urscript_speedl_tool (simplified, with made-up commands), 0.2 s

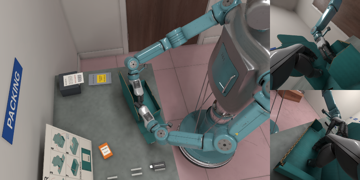R -5 1193 729, -6 100 -2, 28 0 -96, 40, tips 16 19 125, 21 73 126, 4 75 125. L -4 1148 626, -41 71 57, 42 70 -57, 42, tips 15 -18 125, 21 -75 125, 4 -75 125. Base. Camera 1211, -2 84 55, 100 2 0

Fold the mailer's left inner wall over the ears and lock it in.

right: speedl(in_tool([0.000, 0.000, 0.000, 0.00, 0.00, 0.00]), a=5)
right: rq_move(129)
right: set_thumb([0.000, 0.000, 0.000])
right: set_index([-0.003, 0.008, -0.001])
right: set_middle([0.000, 0.000, 0.000])
left: speedl(in_tool([0.005, 0.113, -0.112, 0.00, 0.13, 0.14]), a=5)
left: rq_move(147)
left: set_thumb([0.000, 0.000, 0.000])
left: set_index([0.000, 0.000, 0.000])
left: set_middle([0.000, 0.000, 0.000])
set_base([0.000, 0.000, 0.00])
